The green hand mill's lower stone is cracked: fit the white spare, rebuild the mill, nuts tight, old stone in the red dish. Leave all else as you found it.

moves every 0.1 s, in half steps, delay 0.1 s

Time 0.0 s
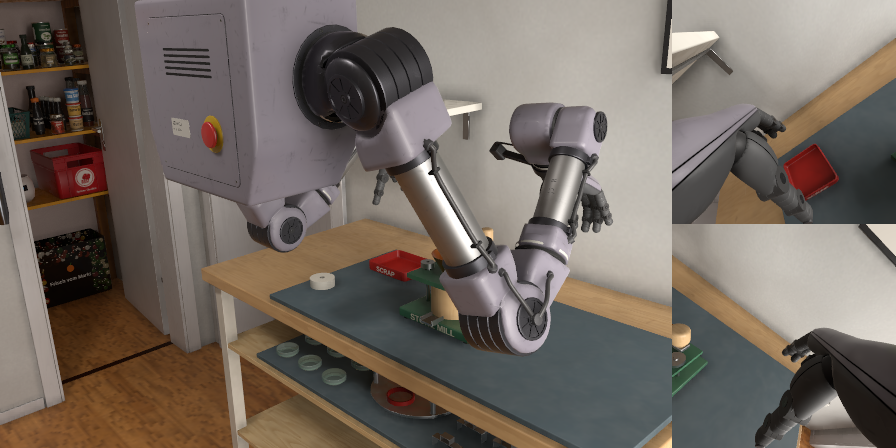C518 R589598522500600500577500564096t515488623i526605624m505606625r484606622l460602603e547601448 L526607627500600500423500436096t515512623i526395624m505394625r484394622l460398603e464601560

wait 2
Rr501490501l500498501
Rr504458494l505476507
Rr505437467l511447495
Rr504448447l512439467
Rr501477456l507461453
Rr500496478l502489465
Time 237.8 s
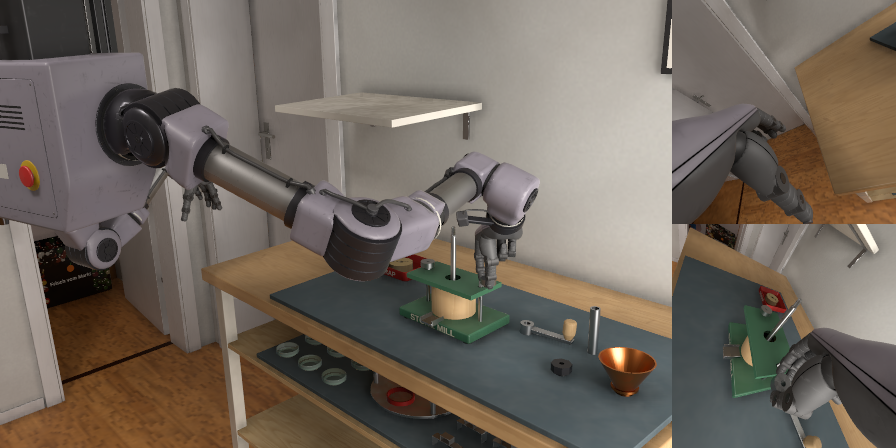C518 R562626543500600499504501600022t515529624i522566625m505566625r488543556l472540551e502579466 L401626678500600500443500418096t515512623i526395624m505394625r484394622l460398603e358620596

R500480540500534500500
R498498530500528500500
R499518524
R499526516
R500522508
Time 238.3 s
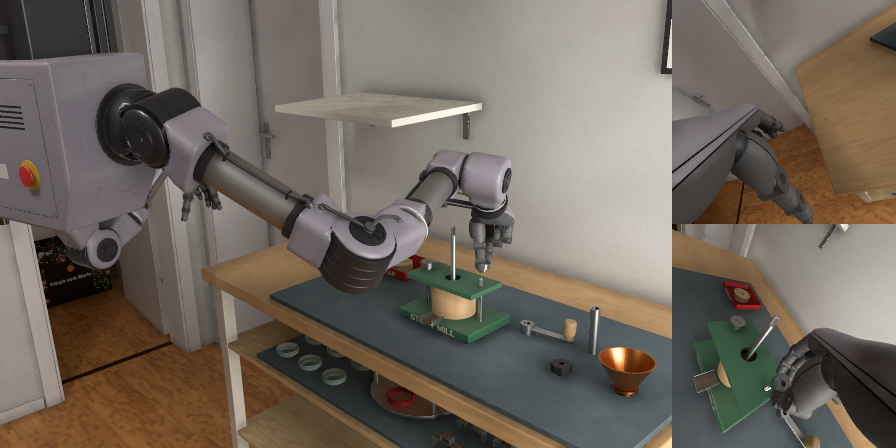C518 R562624553500600500530500595022t515529624i522566625m505566625r488543556l472540551e500588473 L401626677500600500443500418096t515512623i526395624m505394625r484394622l460398603e358620596

R500516502
hold
R500504500
hold
hold
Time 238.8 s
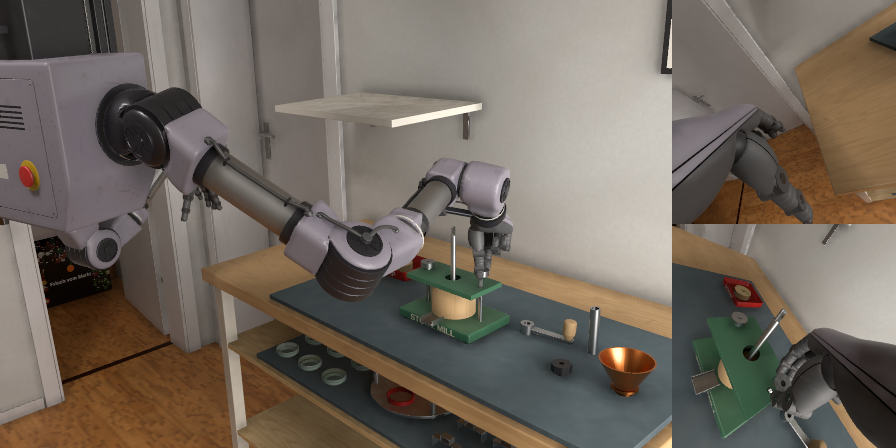C518 R562627554500600500529500596022t515529624i522566625m505566625r488543556l472540551e499589474 L401626678500600500443500418096t515512623i526395624m505394625r484394622l460398603e358620596

hold
R500500500498500496500
R498500502498500492500
R496504504498500492500
R498508502
R500510500m500491497
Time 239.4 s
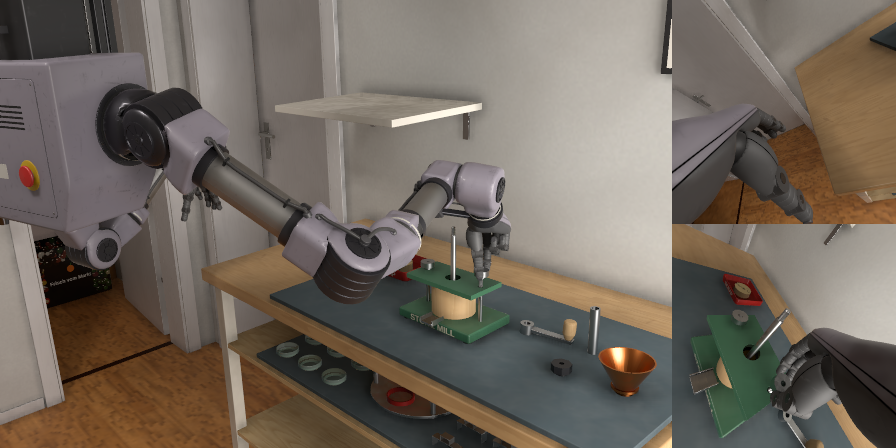C518 R561627554504600499529500596022t515529624i522566625m505566625r488543556l472540551e498590473 L401626678500600500443500418096t515512623i526395624m505394625r484394622l460398603e358620596

R500510500
R500510500
R500512500
R500512500
R500510500
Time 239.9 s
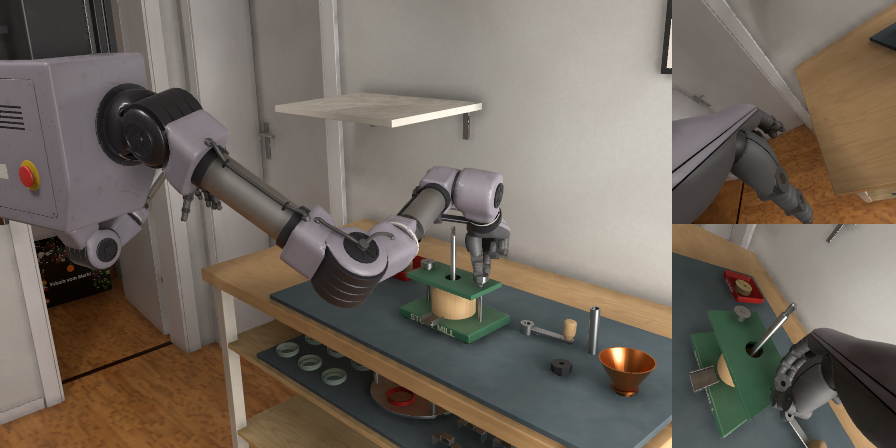C518 R561630554504600499529500596022t515529624i522565625m505566625r488543556l472540551e497592474 L401626678500600500443500418096t515512623i526395624m505394625r484394622l460398603e358620596

R500506500
hold
R500500500
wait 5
Rt500512497i500495499m500493497
Rt500505499i500498500m500497499
Rt500499500i500501500m500501500
hold
Ri500501500m500501500
Rt500499500i500501500m500501500
Rt500498500i500503500m500503500
Rt500493500i501507500m500507500r500499502l500499502
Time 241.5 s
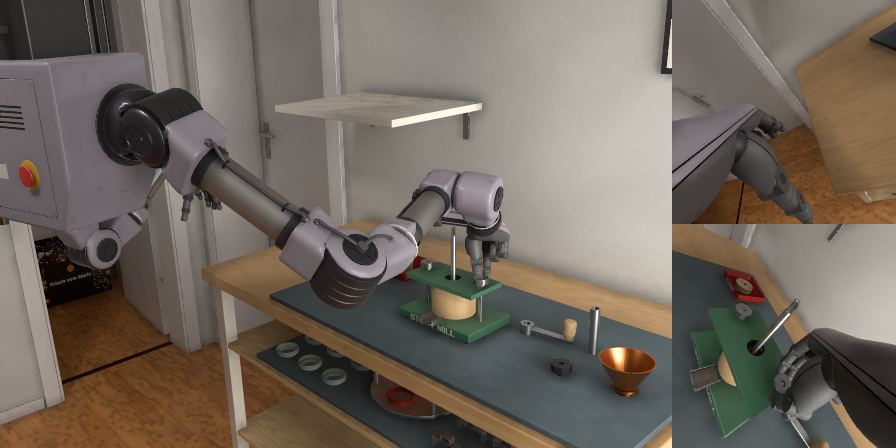C518 R561631554504600499529500596027t515526624i522568625m505568625r488543556l472540551e497592474 L401626678500600500443500418096t515512623i526395624m505394625r484394622l460398603e358620596

Rt500490500i501510500m500509500r500499505l501498505
Rt500490500i501510500m500509500r500499505l501498506
Ri501506500r500499505l500498505
Rr500499505l500500504
Rr500499504l500500503
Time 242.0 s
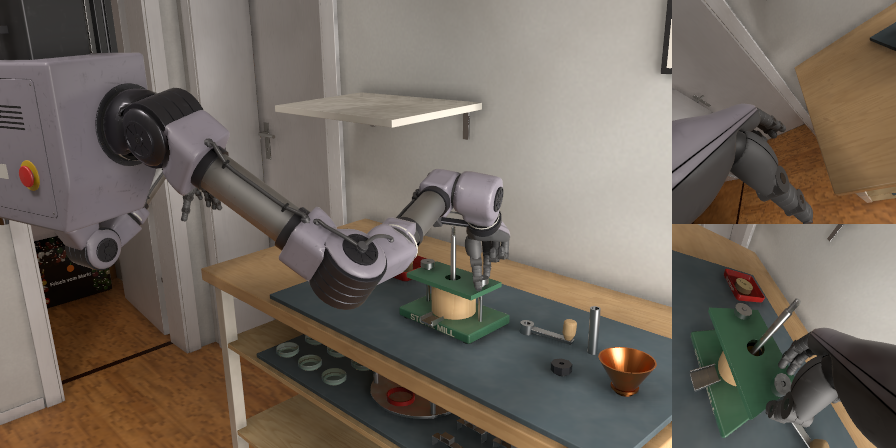C518 R561631554504600499529500596049t515515624i523579625m505579625r489541563l473537558e497592474 L401626678500600500443500418096t515512623i526395624m505394625r484394622l460398603e358620596

Rr500499503
R502500502r500499502
R506500508502500504500
R509500519502500508500
R498500530
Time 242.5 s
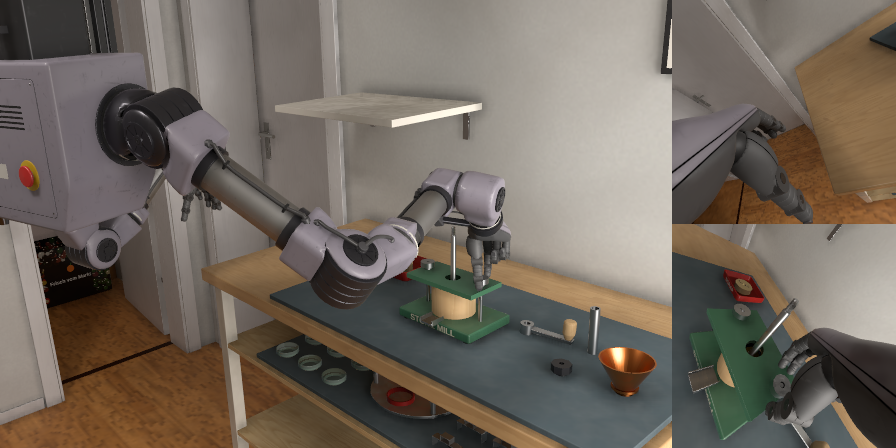C518 R562631555501600499529500596050t515514624i523579625m505579625r489540566l473538559e497593478 L401626677500600500443500418096t515512623i526395624m505394625r484394622l460398603e358620596

R484500539
R488502545
R503500552502500500500t501505500
R526498545t500507500
R543498528t498510500
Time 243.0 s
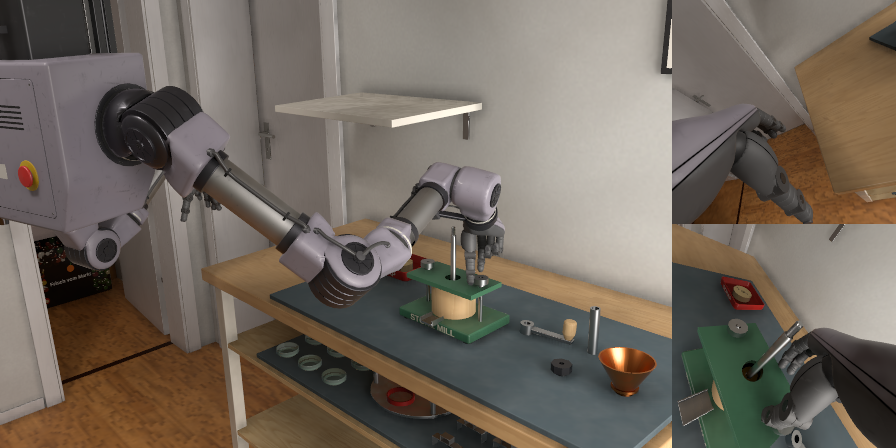C518 R562631566500600500530500596053t518511624i523579625m505579625r489540566l473538559e496599492 L401626678500600500443500418096t515512623i526395624m505394625r484394622l460398603e358620596

R546498498t497507500
R537500476t497503500
R516502461t499499500
R496502458t500497500
R476500465
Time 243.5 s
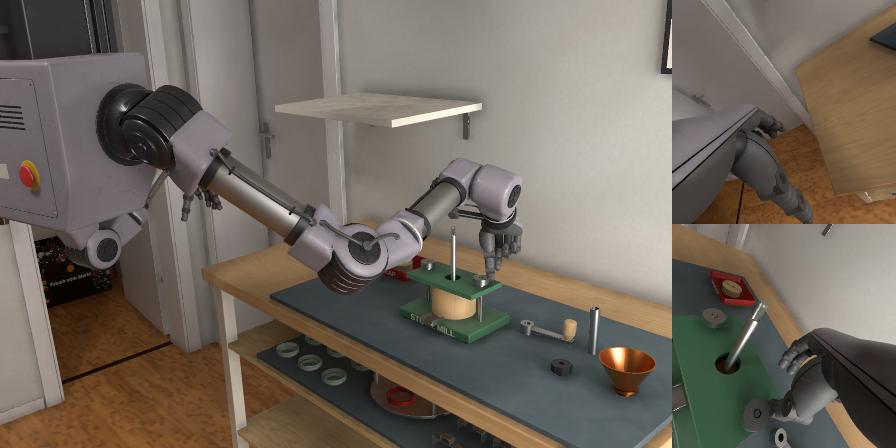C518 R569631561501600500529499596044t513520624i523579625m505579625r489540566l473538559e499596491 L401626678500600500443500418096t515512623i526395624m505394625r484394622l460398603e358620596

R459502476t502493500
R454504502500500502500t503493500
R456504528t507496500
R478502545
R499500550t506507501
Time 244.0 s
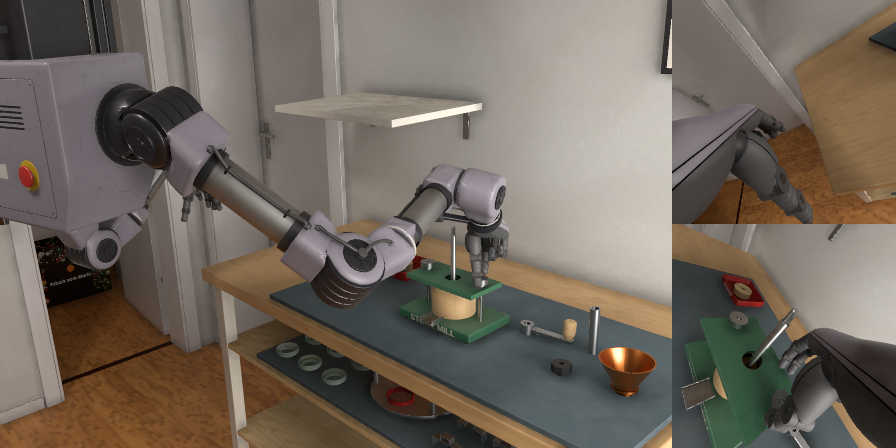C518 R561631562500600500529500596060t516505624i523579625m505579625r489540566l473538559e496598486 L401626677500600500443500418096t515512623i526395624m505394625r484394622l460398603e358620596

R524498539t502510501
R539498522t499511500
R544498496t497508500
R535500476t496504500
R516500461t497500500
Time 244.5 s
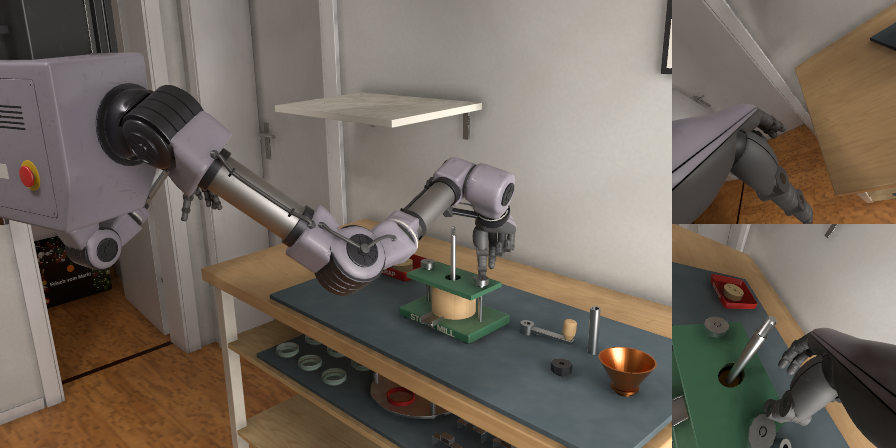C518 R569631565500600500529500596046t517518624i523579625m505579625r489540566l473538559e498597496 L401626678500600500443500418096t515512623i526395624m505394625r484394622l460398603e358620596

R494502458t498497500
R474502467t499495500
R459504480t501492500
R454504504t503492500
R456504528t507495500
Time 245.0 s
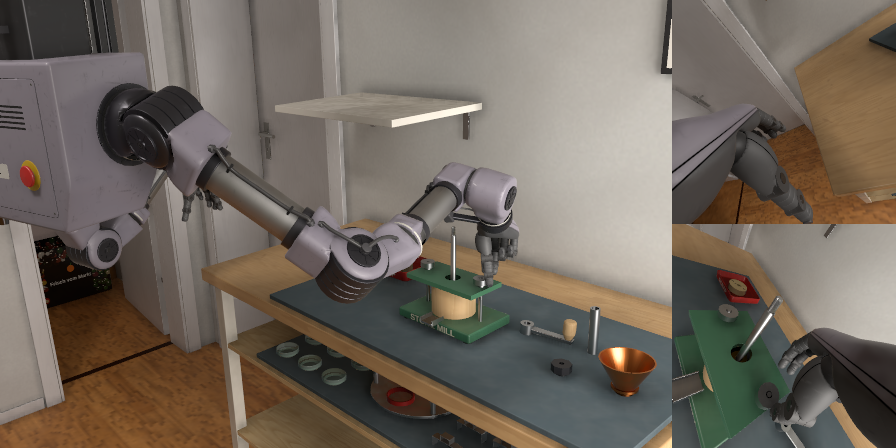C518 R564631558501600499529500596054t510510624i523579625m505579625r489540566l473538559e497595483 L401626677500600500443500418096t515512623i526395624m505394625r484394622l460398603e358620596

R476502545t508501501
R499500550t507507501
R524498541t503511501
R539496524t499512500
R542496498t497509499
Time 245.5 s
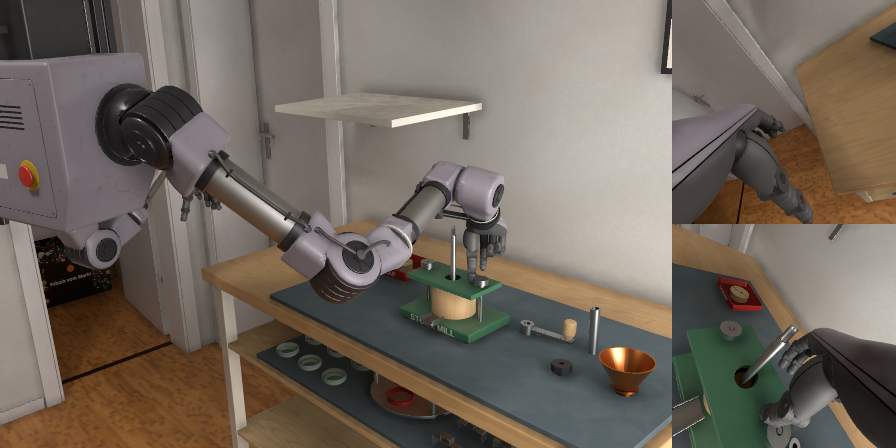C518 R564632567500600500529500596051t520514625i523579625m505579625r489540566l473538559e497599495 L401626678500600500443500418096t515512623i526395624m505394625r484394622l460398603e358620596

R535500476t496504499
R516502461t497499500
R494502458
R474502465t498494501
R459504476t500492501
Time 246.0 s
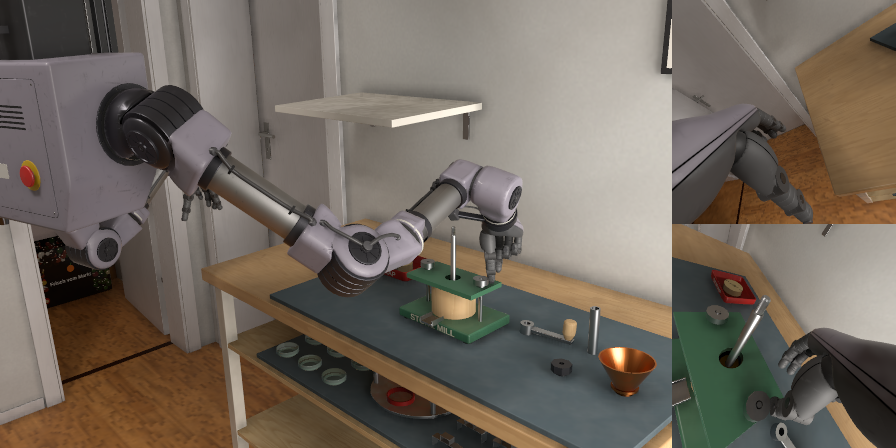C518 R568631559501600500529500596044t512520624i523579625m505579625r489540566l473538559e498595487 L401626678500600500443500418096t515512623i526395624m505394625r484394622l460398603e358620596

R461504480t503491501
R469504478t506495500
R485502479t506499500
R495500486t501502500
hold
